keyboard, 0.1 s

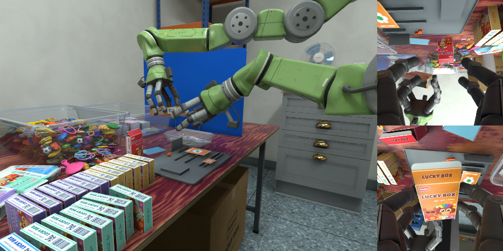R -73 104 758, 24 92 -31, 49 16 86, 58, tips 18 -37 147, 18 37 146, -18 36 147, -18 -38 147. L -7 117 651, -72 56 41, -53 -6 -85, 67, tips 19 42 147, 18 -42 147, -18 -41 147, -18 41 146. Base. Camera 269, 0 20 98, 100 -1 0

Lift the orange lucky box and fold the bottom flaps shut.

R> x14 L> d7 r2 w10 i2 j5
